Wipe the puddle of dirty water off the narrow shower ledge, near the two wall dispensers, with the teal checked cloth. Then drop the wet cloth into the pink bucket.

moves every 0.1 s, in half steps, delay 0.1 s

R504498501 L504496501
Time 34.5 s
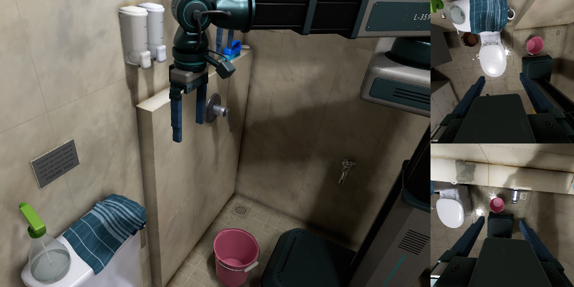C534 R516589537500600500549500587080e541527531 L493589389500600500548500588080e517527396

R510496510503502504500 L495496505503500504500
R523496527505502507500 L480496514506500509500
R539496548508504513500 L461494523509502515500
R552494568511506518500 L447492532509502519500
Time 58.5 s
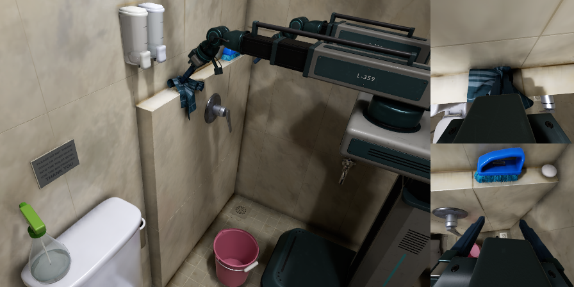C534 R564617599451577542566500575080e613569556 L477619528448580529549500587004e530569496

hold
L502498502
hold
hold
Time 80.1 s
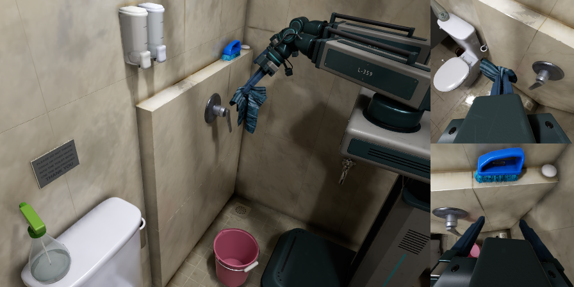C534 R564617599451577542566500575080e613569556 L536618509438578490479496598004e588569495

L536508459501462492500
L534508460501462492500
L532506460499464492500
L530506462499468492500
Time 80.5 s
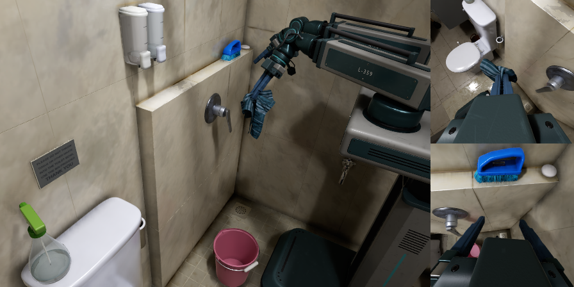C534 R564617599451577542566500575080e613569556 L544620500449582473451497587004e589569496

L522504474499474494500
L513502483501480496500
L507500493
hold
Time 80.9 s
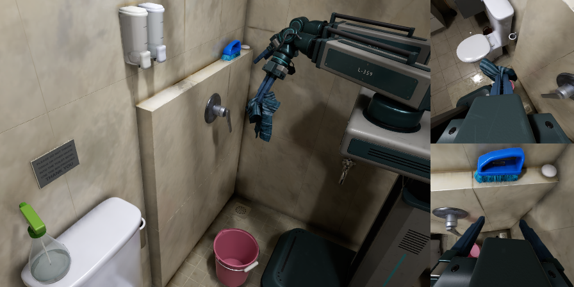C534 R564617599451577542566500575080e613569556 L548621495457583465437500577004e588569496

hold
L500498498500498500500
hold
hold
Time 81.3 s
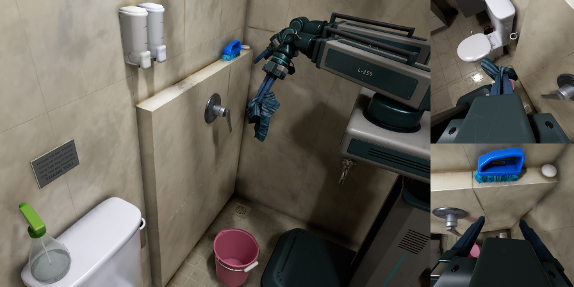C534 R564617599451577542566500575080e613569556 L548621495457583465436500577004e588569496

hold
hold
hold
hold
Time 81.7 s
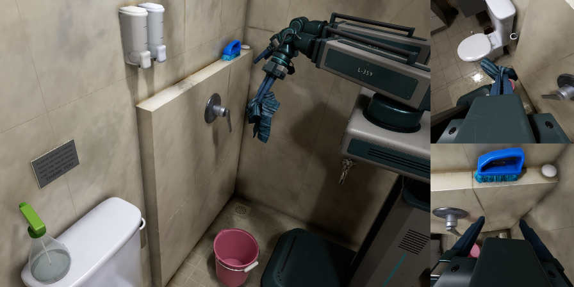C534 R564617599451577542566500575080e613569556 L548621495458583465436500577004e588569496

hold
hold
hold
hold
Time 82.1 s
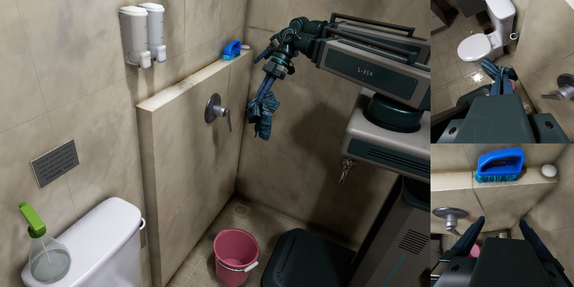C534 R564617599451577542566500575080e613569556 L548621495457583465436500577004e588569496

hold
hold
hold
hold
